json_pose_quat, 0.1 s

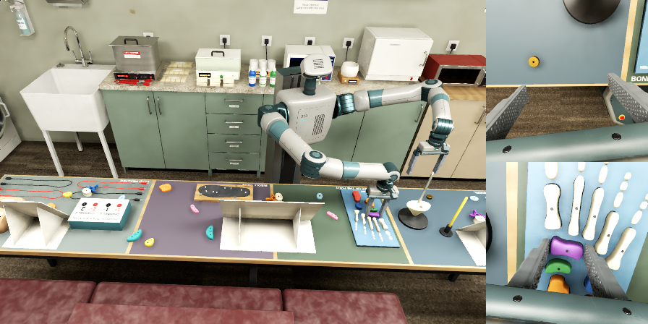R 626 105 28, 0 0 -100, -37 -93 0, 56. L 564 400 166, 0 0 -100, -24 -97 0, 128. Base. Camera 1439 -879 1178, -74 28 -61, 34 94 2
{"right": {"position": [0.626, 0.105, 0.028], "rotation": [0.001, 0.982, -0.191, 0.000], "gripper": 0.056}, "left": {"position": [0.564, 0.400, 0.166], "rotation": [0.001, 0.993, -0.121, 0.002], "gripper": 0.128}, "base": [0.000, 0.000, 0.000]}

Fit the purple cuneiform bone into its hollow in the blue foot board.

{"right": {"position": [0.625, 0.105, 0.028], "rotation": [0.001, 0.982, -0.191, -0.001], "gripper": 0.067}}
